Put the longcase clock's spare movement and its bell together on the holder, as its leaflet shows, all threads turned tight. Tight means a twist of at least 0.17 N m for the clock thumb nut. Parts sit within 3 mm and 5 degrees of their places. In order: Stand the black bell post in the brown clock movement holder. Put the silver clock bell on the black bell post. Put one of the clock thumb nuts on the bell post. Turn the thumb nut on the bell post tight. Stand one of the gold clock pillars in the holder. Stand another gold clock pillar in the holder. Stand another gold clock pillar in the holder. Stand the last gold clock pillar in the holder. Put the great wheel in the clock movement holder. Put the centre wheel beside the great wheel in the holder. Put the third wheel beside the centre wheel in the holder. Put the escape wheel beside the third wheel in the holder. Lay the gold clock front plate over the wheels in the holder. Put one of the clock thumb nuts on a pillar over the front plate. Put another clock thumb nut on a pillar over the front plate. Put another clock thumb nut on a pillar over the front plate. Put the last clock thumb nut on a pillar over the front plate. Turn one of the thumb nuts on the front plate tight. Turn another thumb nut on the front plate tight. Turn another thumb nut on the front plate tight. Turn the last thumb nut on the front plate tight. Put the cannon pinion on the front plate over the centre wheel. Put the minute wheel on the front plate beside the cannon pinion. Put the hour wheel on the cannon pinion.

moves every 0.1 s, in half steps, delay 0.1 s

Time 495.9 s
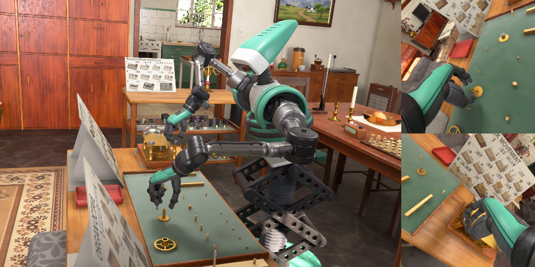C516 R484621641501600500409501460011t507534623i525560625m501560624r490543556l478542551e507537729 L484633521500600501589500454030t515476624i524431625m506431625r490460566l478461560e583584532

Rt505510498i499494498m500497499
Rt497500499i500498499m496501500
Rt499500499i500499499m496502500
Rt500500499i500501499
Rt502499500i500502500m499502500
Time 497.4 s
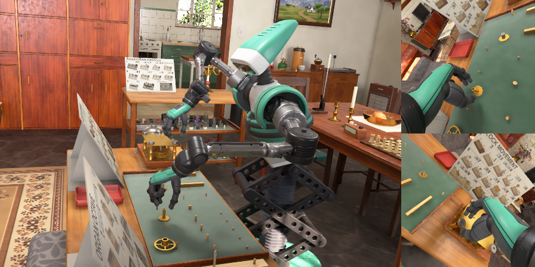C516 R483614643501600501413501450033t515522624i524570626m506571625r490540565l478539558e510537738 L484633520500600501589500454030t515476624i524431625m506431625r490460566l478461560e583584532

R487484542500462500500l501500501e522518567
R488488542500462500500e521524563
R487492542499462498500e519530559
R487492542499462498500
R487494542500462500500
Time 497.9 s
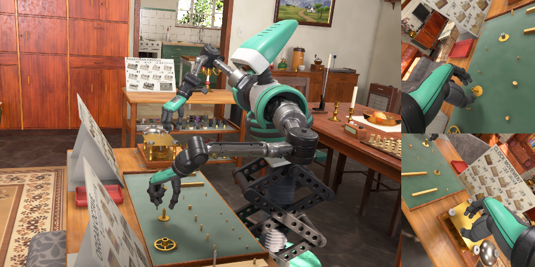C516 R480610653501600501432501426033t515523624i524570626m506571625r490540566l479539559e514541751 L484633520500600501589500454030t515476624i524431625m506431625r490460566l478461560e583584532

R487494542501462502500
R486496540500462500500
R486496540500462500500
R487498542500462500500
R487500542502462499500e509524520
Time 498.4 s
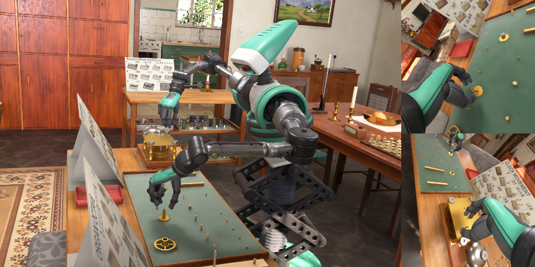C516 R477609664501600501461501408033t515523624i524570626m506571625r490540566l479539559e518551762 L484633520500600501589500454030t515476624i524431625m506431625r490460566l478461560e583584532

R488504540502462499500
R488508535500466500500
R491514530500472500500
R494520519500482500500
R499524509
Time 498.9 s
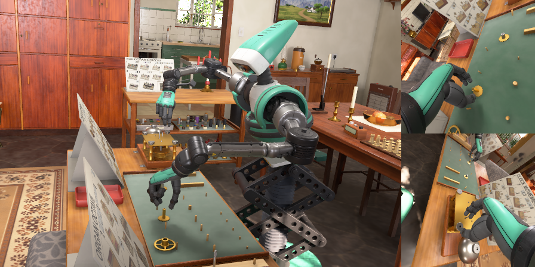C516 R474611673501600501491501400033t515523624i524570626m506571625r490540566l479539559e519558766 L484633520500600501589500454030t515476624i524431625m506431625r490460566l478461560e583584532

R501516502
R500506500
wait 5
R502498499
hold
hold
hold
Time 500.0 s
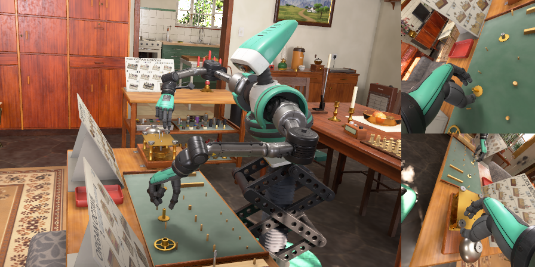C516 R473614674501600501494501400033t515523624i524570626m506571625r490540566l479539559e519559766 L484633520500600501589500454030t515476624i524431625m506431625r490460566l478461560e583584532

R500510500
R500520500
R500522500499498498500
R502518499
R500516500
R500514500
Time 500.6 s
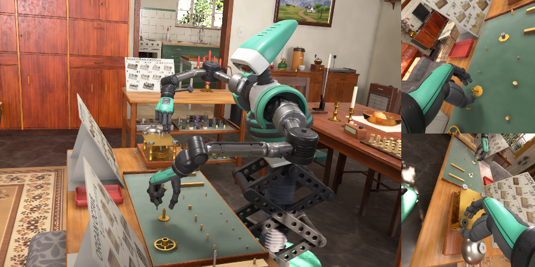C516 R473618674502600501495501400033t515523624i524570626m506571625r490540566l479539559e518561766 L484633520500600501589500454030t515476624i524431625m506431625r490460566l478461560e583584532

R500508500
hold
hold
Rt500503500i500497500m500497500
R500500500500502500500t500505500i500494500m500495500
Rt500505500m500495500
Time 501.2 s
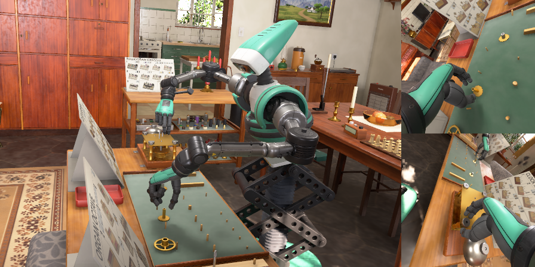C516 R473620674502600501495501400030t515524624i524569626m506569625r490540566l479539559e518562766 L484633520500600501589500454030t515476624i524431625m506431625r490460566l478461560e583584532

Rt500504500i500494500m500495500
Rt500504500i500494500m500495500
R500500500500504500500t500499500i500494500m500495500e503494501
R500500500500522500500t500503499i499498499m500499499e511484507
R501500502501544502500t501510497i499496498m500497498r500500498l500500499
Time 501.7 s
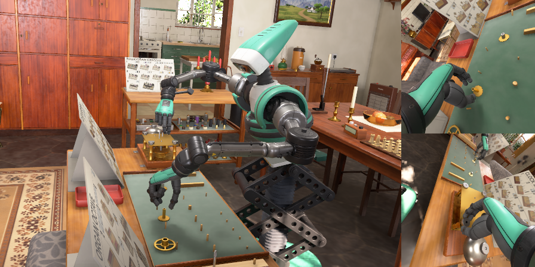C516 R473620674502600500493501400020t515527625i524562626m506563626r490540566l479539559e518561766 L484633520500600501589500454030t515476624i524431625m506431625r490460566l478461560e583584532

R501500504501566502500t502517495i499494497m500495497r500500497l500500497
R501498502500578500500t502517495i499491497m500493497r500500497
R502498499500582500500i498490497m500492497r500500497l501500497e509482501
R502500499500584500500r500500497e494504494
R502498499500586500500t503514496r500500497l501501498
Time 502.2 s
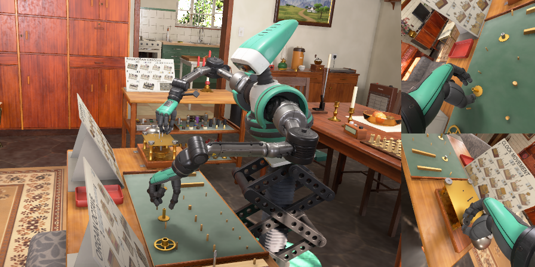C516 R474620674502600501441502420016t514531623i525562625m506563625r490540562l479540556e522556769 L484633520500600501589500454030t515476624i524431625m506431625r490460566l478461560e583584532

R500500500502594499500r500500497l500500498
R500498500503602501500
R502498499503606501500t504515496r500501497l500500498
R500500500502608499500e443466409
R500500500502608499500
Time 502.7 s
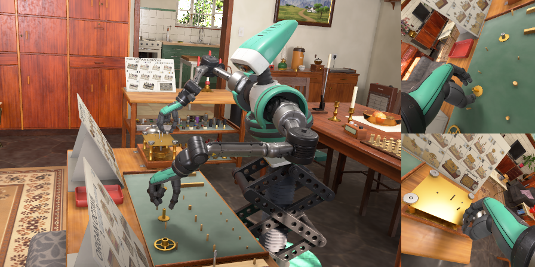C516 R473620674501600500400501492017t515530624i524562625m506563625r490540558l479540553e514553759 L484633520500600501589500454030t515476624i524431625m506431625r490460566l478461560e583584532

R502498499504608499500r500501499l500501499e454470399
R502500499504606499500
R502500499504606499500e470488409
R503498501502606499500r499501499l500501499e482480413
R503498501501608497500e494466411
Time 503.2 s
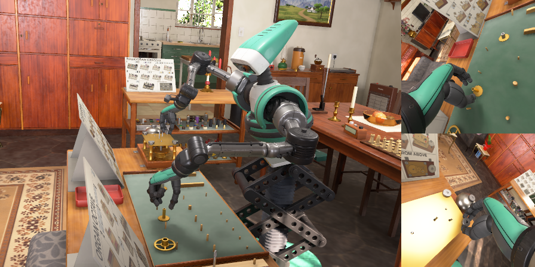C516 R473620674501600500435501576017t515530624i524561625m506562625r490542557l478541552e503548735 L484633520500600501589500454030t515476624i524431625m506431625r490460566l478461560e583584532

R502498499501608497500e504462421
R502500499501604497500e504474429
R504500499501586497500e515464438
R504498499502564499500e529448429
R502498499500536500500e526458445
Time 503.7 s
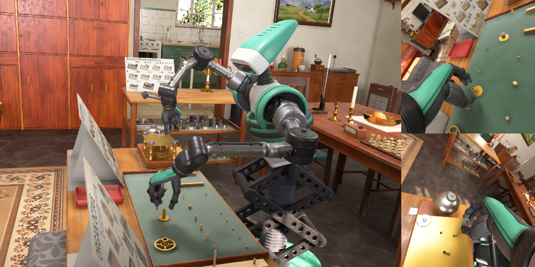C516 R473620674502600501525499597017t516530624i524561625m506562625r490542556l478542551e506536712 L484633520501600501589500454030t515476624i524431625m506431625r490460566l478461560e583584532

R502498499500514500500
hold
hold
Rt501512496i499493498m500495498r500501500
Rt500504499i500498499m500498499r500501500
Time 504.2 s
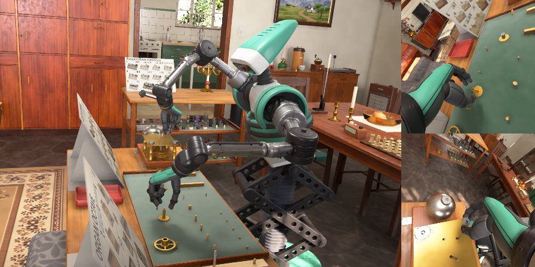C516 R473620674502600501536499593017t516529624i524562625m507562625r490543556l478542551e508534709 L484633520500600501589500454030t515476624i524431625m506431625r490460566l478461560e583584532

Rt500499500i500501500m500501500r500499500
R500498500500494500500t500499500m500501500r500499500
R500498500500476500500t500498500i499502500m500502500e497504516
R503498501500454500500t500498500i500502500m500502500e490512535
R501498502498426501500t500496500i500506500m500505500r500500501l500499501
R498498501498406501500i500505500r500498503
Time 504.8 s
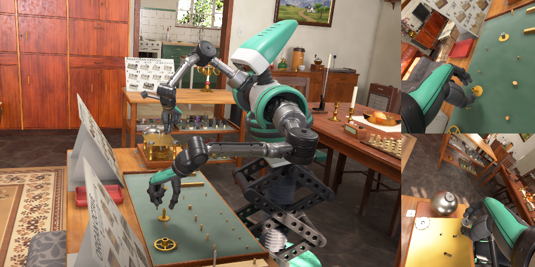C516 R473620674502600500505500600025t516526624i524566626m507566625r490542556l478542551e507535715 L484633520501600501589500454030t515476624i524431625m506431625r490460566l478461560e583584532

R500498500500396500500t499498500r500499506l501498505
R502500499500394500500r500499504l501499504e510496568
R502500499500392500500m500501500l501498504
R501500502500394500500r500500502l501499503e510522600
R501498502498394501500r500500502 Le499492498
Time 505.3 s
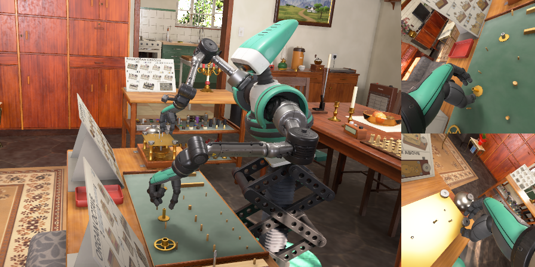C516 R473620674502600501427501569030t515524624i524569626m507569625r490540561l479539556e509533727 L484633520500600501589500454030t515476624i524431625m506431625r490460566l478461560e583584532

R500500500497394499500r500500502l500500502e522548617
R500500500498394501500r500500502
R501500502498394501500r500500502l500500501e538564610
R503502501497394499500r500500502l500500501
R501502502497396499500
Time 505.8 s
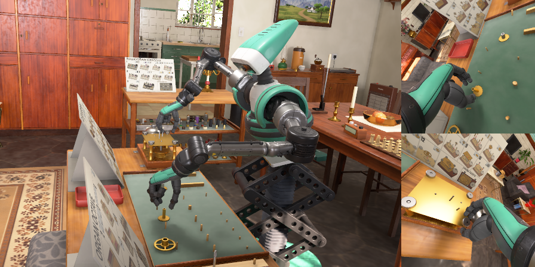C516 R474620674502600501404502471031t515524624i524569626m507569625r490540565l479539559e518547760 L484633520501600501589500454030t515476624i524431625m506431625r490460566l478461560e583583532

R499500503498404501500
R499498503498414501500
R498498501497418499500
R497500499497418497500e492554513
R497500499497418497500e483572506
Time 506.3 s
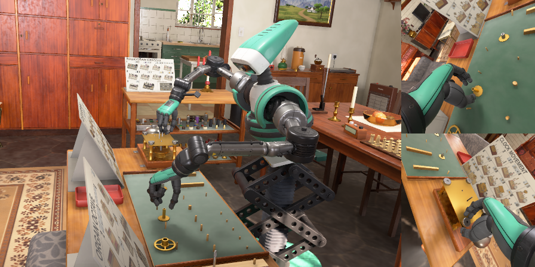C516 R474620674500600502455502411031t515524624i524569626m507569625r490540566l478539559e522557768 L484633520500600501589500454030t515476624i524431625m506431625r490460566l478461560e583583532

R499502503497414497500
R499500503497406497500
R500502500499398498500
R501500497499394498500e441514435
R501500497499392496500
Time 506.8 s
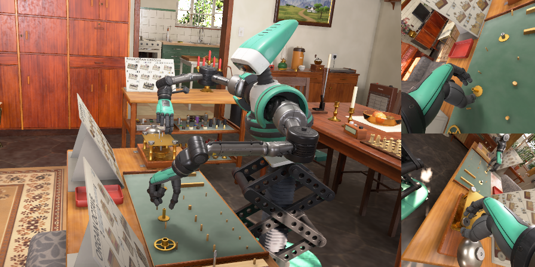C516 R473620674500600501538501407031t515524624i524569626m507569625r490540566l478539559e512567760 L484633520500600501589500454030t515476624i524431625m506431625r490460566l478461560e583583532

R499500498499392496500
R500500500499392498500e448504412
R502498499500392500500e455488409
R502498499502394499500
R501498497502394499500e470490415
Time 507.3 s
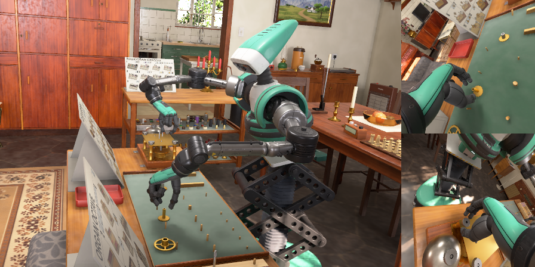C516 R473620675501600499595499469031t515524624i524569626m507569625r490540566l478539559e501568743 L484633520501600501589500454030t515476624i524431625m506431625r490460566l478461560e583583532

R499500498502392499500e481476422
R500500500503392501500e490452430
R500498500503406501500e499446446
R503498501503426501500e503456463
R501496502502454499500
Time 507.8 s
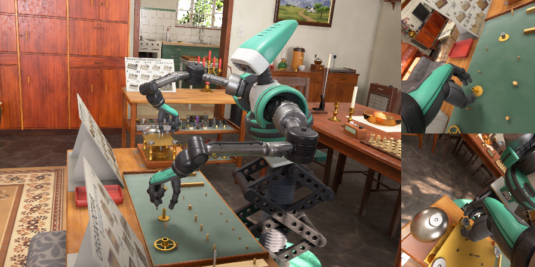C516 R473620674501600499584499555031t515524624i524569626m507569625r490540566l478539559e497560726 L484633520500600501589500454030t515476624i524431625m506431625r490460566l478461560e583583532

hold
R500500500
hold
Rt500501500i500498500m500499500
Rt500505500i500494500m500495500
hold
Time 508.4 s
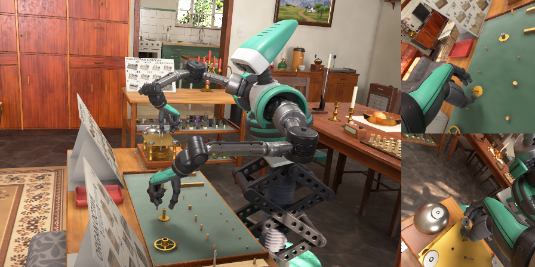C516 R473620674502600500575498566030t515524624i524569626m507569625r490540566l478539559e498558723 L484633520500600501589500454030t515476624i524431625m506431625r490460566l478461560e583583532

Rt500504500i500494500m500495500
Rt500499500i500494500m500495500
Ri499494500m500495500
R500500500500502500500i499499499m500495500
R500500500501518502500t500506499i499496498m500498499e501496502
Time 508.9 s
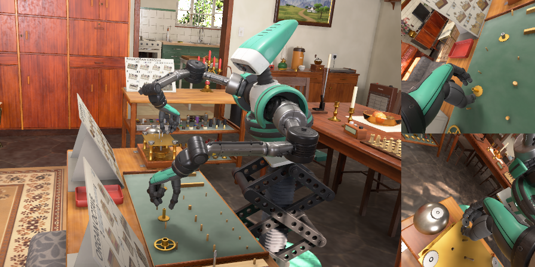C516 R473620674502600500575498566020t515526624i524562626m507562625r490540566l478539559e498558723 L484633520500600501589500454030t515476624i524431625m506431625r490460566l478461560e583583532

R497502499501540502500t501513497i499493497m499496497r500500498l501501498
R498500501500566500500t502517495i499490497m499494496r500500497
R500500500500590500500t502511498i498492498m499495498r500500497l501501497e504510539
R500500500500602500500t502511498i498491498m500494498r500500497e511502553
R500500500500606500500t503513496i498491497r500500497l500500498
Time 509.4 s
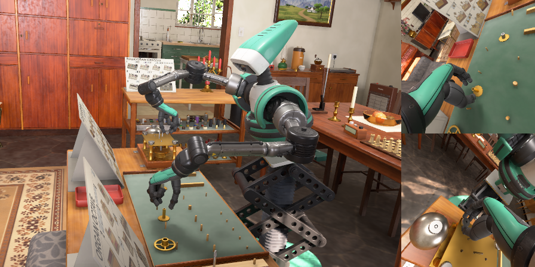C516 R473620674501600501598499518017t514529624i524561626m506561625r490540563l479540557e499559730 L484633520500600501589500454030t515476624i524431625m506431625r490460566l478461560e583583532

R501500502500608500500t503515495i498489496m500493497r500500497l500500498e526498580
R501500502498608501500t503516495r500500497l500500498
R501500502498606501500r500501497l500501498e541490586
R499500503498606501500l500501498
R501500502500608500500e554486581
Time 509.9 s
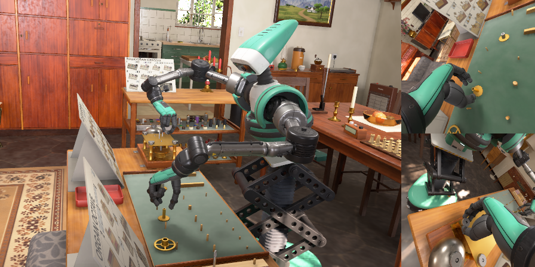C516 R473620674502600501571500430016t513529624i524560625m506561625r490541558l479540553e507557751 L484633520500600501589500454030t515476624i524431625m506431625r490460566l478461560e583583532

R501500502501608502500t504516496r500501498l500501498
R501500502501606502500
R501500502499602503500
R501500502499594503500r499502499
R503500501499582503500
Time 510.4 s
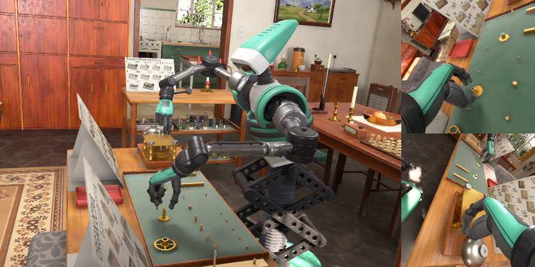C516 R473620674502600501494501400016t514529624i524560625m506561625r490542556l478542551e518553764 L484633520500600501589500454030t515476624i524431625m506431625r490460566l478461560e583583532

R503500501501574502500e524462503
R503500501503570501500e511482501
R504502501502570499500e498504501
R504500501503572501500e487518498
R504502501503584501500e473524488
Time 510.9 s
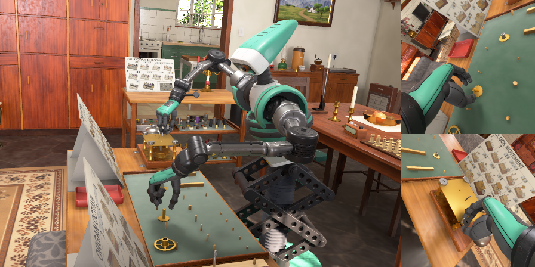C516 R473620674503600500427502431016t513529624i524560625m506561625r490543556l478542551e522548765 L484633520501600501589500454030t515476624i524431625m506431625r490460566l478461560e583583532

R503502501503598501500t506515495
R503500501503604501500
R502500499503606501500
R502500499503608501500e447470402
R504500499504608501500
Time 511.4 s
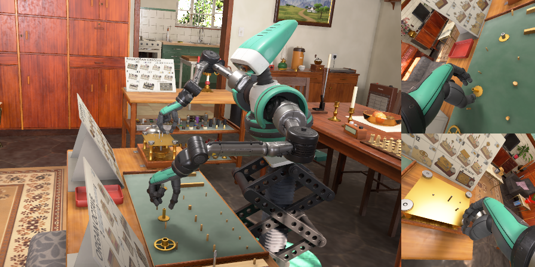C516 R473620674502600499400502503016t515530624i524561626m506561625r490543556l478542551e513547755 L484633520501600501589500454030t515476624i524431625m506431625r490460566l478461560e583583532

R504500499504606501500e459480395
R502500499504606499500e468488401
R502500499504608499500
R502500499504608499500e479504423
R502500499504606499500e490492423
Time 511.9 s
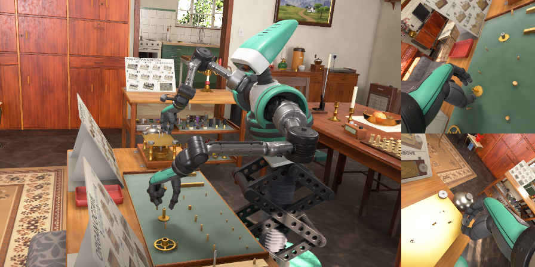C516 R473620675501600500454501589016t516529624i524561626m506561625r490543556l478542551e503544727 L484633520500600501589500454030t515476624i524431625m506431625r490460566l478461560e583583532

R502500499502606499500t503515496i497488496m500494498e498484431
R502500499502592499500e507476439
R501500497502572499500e527450428
R499498498500544500500e530450438
R499498498500520500500
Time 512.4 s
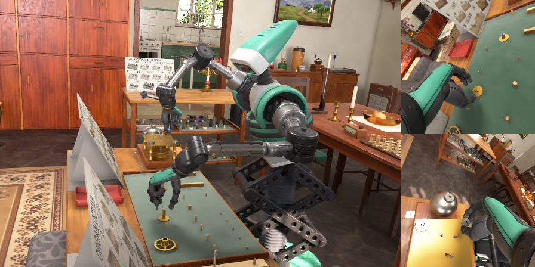C516 R473620675502600501527499596017t516529624i524561626m506560625r490543556l478542551e505537713 L484633520501600501589500454030t515476624i524431625m506431625r490460566l478461560e583583532

R500500500
hold
Rt501514496i498489496m500495498
Rt501506498i499495498m500498499
Rt501500500i500501500m500501500
Rt500499500i500501500
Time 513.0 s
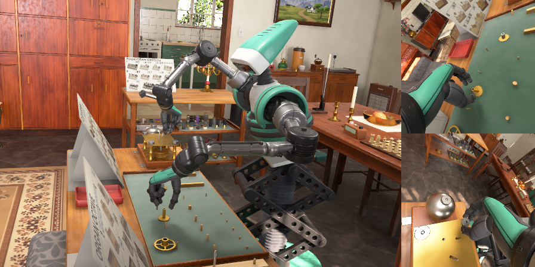C516 R473620674502600501536499593019t516528624i524563626m506562625r490543556l478542551e507534709 L484633520500600501589500454030t515476624i524431625m506431625r490460566l478461560e583583532

R500500500500498500500t500498500i500501500m500502500
R500500500500482500500t500498500i500502500m500502500e499500511
R500498500500460500500t500496500i500504500m500504500e495506525
R503498501500434500500i500507500m500507500r500498504l500498504e494508538
R501500502498410501500t500499500i500505500m500505500r500499503l500499503
R500498500498398501500r500498506l501498506
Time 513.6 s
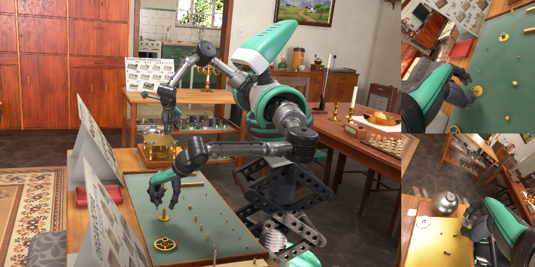C516 R473620674502600501510499600028t515524624i524568626m506567625r490543557l478541552e506535714 L484633520501600501589500454030t515476624i524431625m506431625r490460566l478461560e583583532

R502500499500394500500i500500499r500499504l501499504e515486558
R502500499500394500500r500500504l500500503
R500500500500394500500i500499500r500500502l500500502e512514593
R501498502500394500500r500500502
R501500502497394499500r500500502e519546616
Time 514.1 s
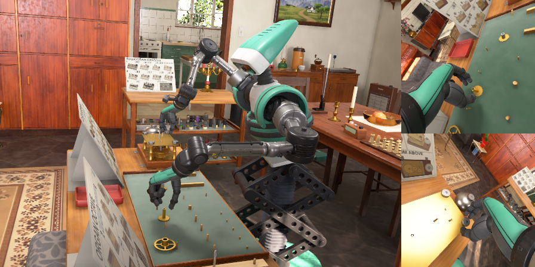C516 R473620674502600501425501566030t515525624i524570625m506570625r490541563l478539558e510534731 L484633520500600501589500454030t515476624i524431625m506431625r490460566l478461560e583583532

R502498499498394501500r500500502l501500501
R501500502498394501500r500499501
R501500502498394501500r500499501e543566604
R501502502497394499500
R499502503497400499500
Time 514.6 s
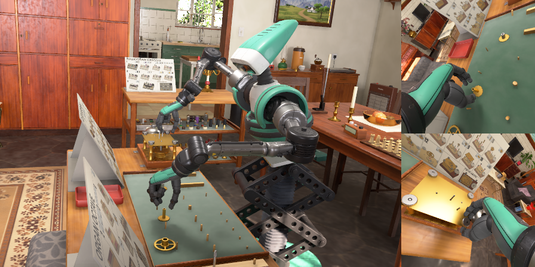C516 R474620674501600501403502477029t515525624i524569625m506570625r490540566l479539559e517546759 L484633520500600501589500454030t515476624i524431625m506431625r490460566l478461560e583583532

R498500501497410499500
R498500501497418499500
R498500501497420499500e499546517
R498500501497420499500e487564506
R499500503497414497500
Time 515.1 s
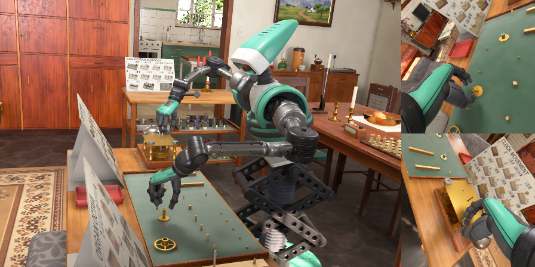C516 R474620674500600502457502410029t515525624i524569625m506570625r490540566l479539559e521560769 L484633520500600501589500454030t515476624i524431625m506431625r490460566l478461560e583583532

R499500503497406497500
R501500497499398496500
R501500496499396498500
R501500497499394498500
R500500500499392498500e442508420
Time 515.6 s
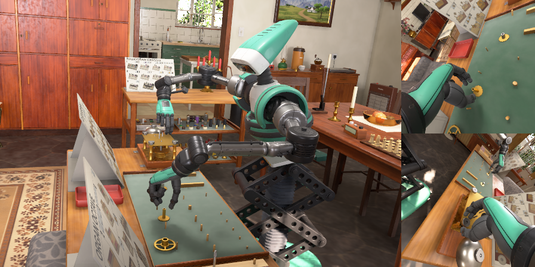C516 R473620674501600501532501405029t515525624i524569625m506569625r490540566l479539559e512567761 L484633520500600501589500454030t515476624i524431625m506431625r490460566l478461560e583583532

R500500500499392498500
R499498498501392497500e453494408
R501500497501392497500e461488407
R502498499502392499500
R502500499502394499500e479484423
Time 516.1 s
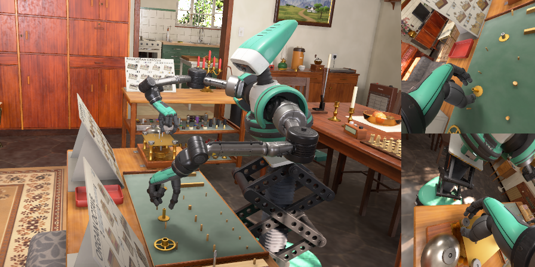C516 R473620674501600499598499482029t515525624i524569625m506569625r490540566l479539559e499567736 L484633520500600501589500454030t515476624i524431625m506431625r490460566l478461560e583583532

R500500500503394501500e487458428
R500498500503402501500e495448441
R500496500503418501500e502450455
R500498500502444499500
R501498502502474499500
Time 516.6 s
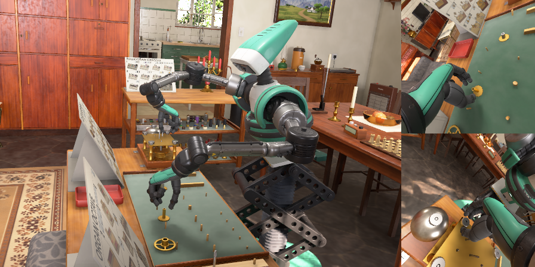C516 R473620674502600500579499561029t515525624i524569625m506569625r490540566l479539559e498558723 L484633520500600501589500454030t515476624i524431625m506431625r490460566l478461560e583583532

hold
hold
R500498500501500502500
hold
hold
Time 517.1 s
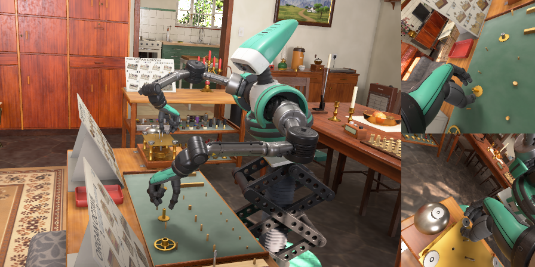C516 R473620674502600501575498566029t515525624i524569625m506569625r490540566l479539559e498558723 L484633520501600501589500454030t515476624i524431625m506431625r490460566l478461560e583583532

R500500500t500504500i500495500m500495500
hold
Ri500494500m500495500
R502500499500502500500t499503500i500494500m500495500
Rt499498500i500494500m500495500e501492497
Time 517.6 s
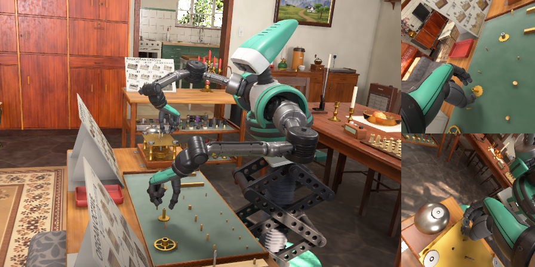C516 R473620674501600501575499566021t516528624i524564626m506565625r490540566l479539559e498558723 L484633520500600501589500454030t515476624i524431625m506431625r490460566l478461560e583583532

R500500500500504500500i500499499m500495500
R500500500500522500500t500503499i499497499m500499499
R498500501500546500500t501511498i498494498m500496498r500500498l500500498
R498500501500574500500t501517496i498490497m500493496r500500497e503510528
R500500500500596500500t502514496r500500497l501500497
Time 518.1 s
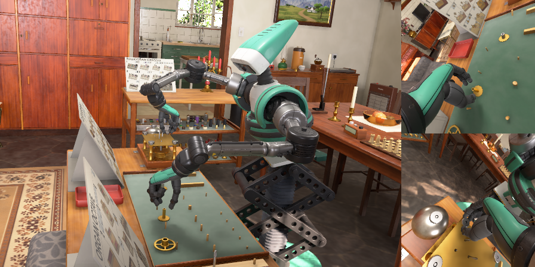C516 R473620674501600501585498553018t515528624i524561626m506561625r490540566l479539559e498558724 L484633520500600501589500454030t515476624i524431625m506431625r490460566l478461560e583583532

R500500500500606500500t502514496r500500497e513502559
R501500502500608500500t503515496i498490497m499492497r500500497l501501497
R501500502500606500500r500500497e526498580
R501500502498606501500t503516496r500500497l500500498
R501500502498608501500r500501497l500500498e544492589
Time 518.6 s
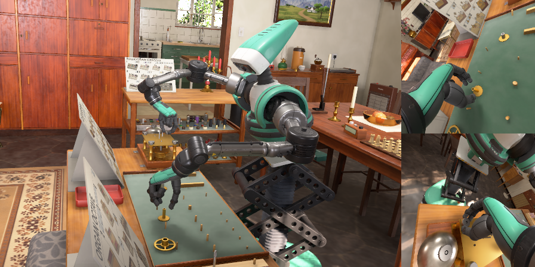C516 R473620674502600502594499465017t514529624i524560626m506561625r490540561l479540555e501559739 L484633520500600501589500454030t515476624i524431625m506431625r490460566l478461560e583583532

R501500502498608501500
R501500502501608502500e555482579
R501500502501606502500t503516495r500501498l500501498
R501500502499604503500
R501500502499602503500
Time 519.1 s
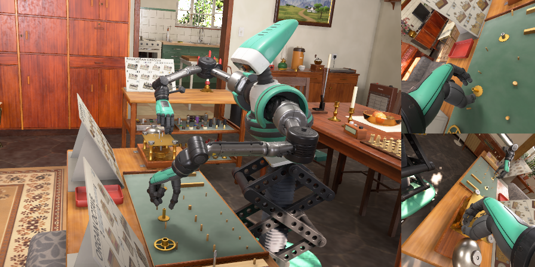C516 R473620674502600501516501401016t514529624i524561626m506561625r490541557l478541552e516554762 L484633520500600501589500454030t515476624i524431625m506431625r490460566l478461560e583583532

R503500501499592503500r500502499l500501499
R503500501501578502500
R503500501500572500500e519468500
R503500501500570500500e509490501
R503502501501572502500e496510501
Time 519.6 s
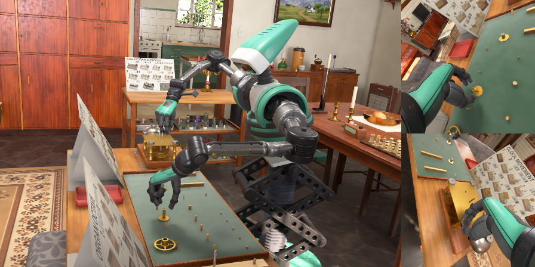C516 R473620674502600500449501414016t514529624i524561626m506561625r490543556l478542550e523547765 L484633520500600501589500454030t515476624i524431625m506431625r490460566l478461560e583583532

R504502501503576501500e481524494
R504500501503588501500e468520479
R503502501503600501500
R502500499503606501500
R502500499504606501500e445468409
